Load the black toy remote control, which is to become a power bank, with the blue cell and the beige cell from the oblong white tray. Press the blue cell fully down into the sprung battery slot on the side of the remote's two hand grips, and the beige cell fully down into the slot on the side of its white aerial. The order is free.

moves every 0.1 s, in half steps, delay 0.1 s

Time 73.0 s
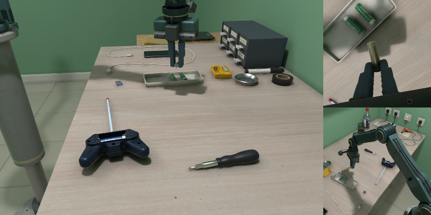C530 R511563413505600504593497462013

R418484402485558507500
R418488402485556507500
R416492401486558510500
R417496403487558511500
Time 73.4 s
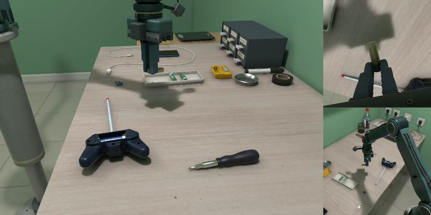C530 R493560392500600493568495427013

R414498404489558512500
R423502415492552511500
R442508434493540510500
R461508458495526507500
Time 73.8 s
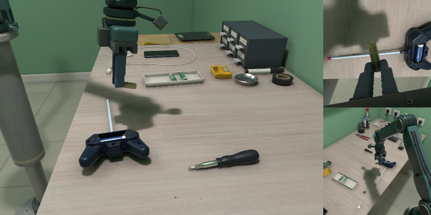C530 R476559372488599488534493406013

R484504481
hold
hold
hold
R500500500
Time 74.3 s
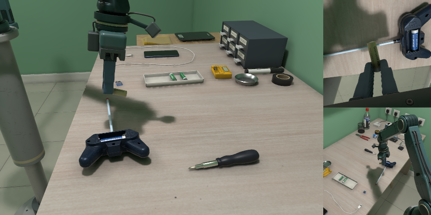C530 R473560368485598488527492404013

hold
R499502487500502500500
R498506472
R495510455500502500500
R495512442500502500500
R492518435500504500500
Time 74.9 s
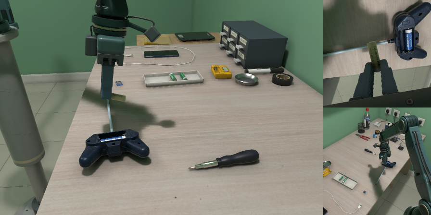C530 R472562361485598488526492404013

R494522437500504500500
R494528449498504499500
R496532465
R500530480
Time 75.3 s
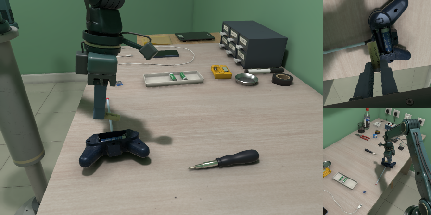C530 R471566350484598489523493403013

R502524494
R504518498
R503516500
R503512500
